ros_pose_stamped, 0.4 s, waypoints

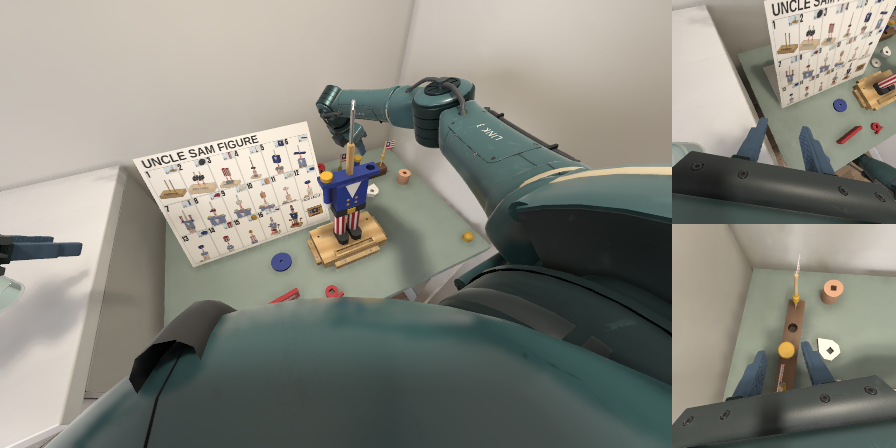R 646 -413 144, 14 -51 -85, -96 -28 1, 48. L 466 253 283, 44 -37 -82, -65 -76 0, 45. Base. Head -29 52. Camera 95 -36 573, 54 -30 -78, -48 -88 0
right_pose: {position: {x: 0.6457, y: -0.4129, z: 0.1444}, orientation: {x: 0.771, y: -0.575, z: 0.217, w: 0.168}}
right_gripper: {position: 0.0476}
left_pose: {position: {x: 0.4660, y: 0.2530, z: 0.2829}, orientation: {x: 0.895, y: -0.330, z: 0.282, w: 0.102}}
left_gripper: {position: 0.0448}
base: {forward: 0.0000, left: 0.0000, turn_left: 0.000}
head: {pan: -0.500, tilt: 0.901}

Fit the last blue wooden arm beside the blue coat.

right_pose: {position: {x: 0.6477, y: -0.4220, z: 0.1095}, orientation: {x: 0.774, y: -0.573, z: 0.217, w: 0.163}}
left_pose: {position: {x: 0.4661, y: 0.2529, z: 0.2831}, orientation: {x: 0.895, y: -0.330, z: 0.282, w: 0.102}}
base: {forward: 0.0000, left: -0.0001, turn_left: 0.000}
